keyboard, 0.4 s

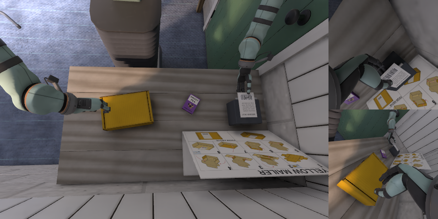R -194 586 119, 1 100 -7, 100 0 8, 22, tips 13 22 105, 18 56 105, 4 57 105. L 417 661 219, 3 0 -100, 0 -100 0, 26, tips 13 -20 104, 18 -59 105, 3 -59 105. Base. Camera 1500, 7 98 20, 100 -7 0

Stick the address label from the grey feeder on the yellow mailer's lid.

L> x10 thumb 0 -5 0 index 0 7 0 middle 0 7 0
